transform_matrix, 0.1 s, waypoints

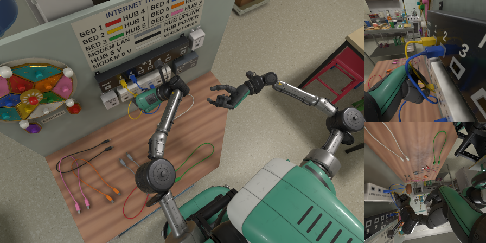R 509 -143 321, 56 80 20, -42 48 -77, 17, tips 15 25 124, 15 69 125, 7 43 74, -10 40 66, -21 39 59. L 687 87 230, 57 5 -82, 10 -100 0, 2, tips 12 -36 124, 16 -60 126, 7 -46 63, -10 -43 56, -22 -42 51. Base. Camera 238 261 1099, 28 -29 -92, -55 -83 9
right matrix: 0.713 -0.422 0.560 0.509 -0.348 0.480 0.805 -0.143 -0.608 -0.769 0.196 0.321; gripper: 0.017; thumb: 0.015 0.025 0.124; index: 0.015 0.069 0.125; middle: 0.007 0.043 0.074; ring: -0.010 0.040 0.066; little: -0.021 0.039 0.059
left matrix: 0.819 0.095 0.566 0.687 0.078 -0.995 0.055 0.087 0.569 0.000 -0.822 0.230; gripper: 0.002; thumb: 0.012 -0.036 0.124; index: 0.016 -0.060 0.126; middle: 0.007 -0.046 0.063; ring: -0.010 -0.043 0.056; little: -0.022 -0.042 0.051
base: 0.000 0.000 0.000

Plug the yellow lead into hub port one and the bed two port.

right matrix: 0.718 -0.415 0.559 0.510 -0.352 0.476 0.806 -0.144 -0.601 -0.775 0.195 0.320; thumb: 0.015 0.024 0.124; index: 0.016 0.069 0.125; middle: 0.006 0.043 0.073; ring: -0.010 0.041 0.065; little: -0.022 0.039 0.059
left matrix: 0.818 0.092 0.567 0.694 0.076 -0.996 0.052 0.084 0.570 0.001 -0.822 0.229; gripper: 0.000; thumb: 0.020 -0.078 0.100; index: 0.025 -0.017 0.099; ring: -0.010 -0.044 0.055; little: -0.021 -0.041 0.052
base: 0.000 0.000 -0.001
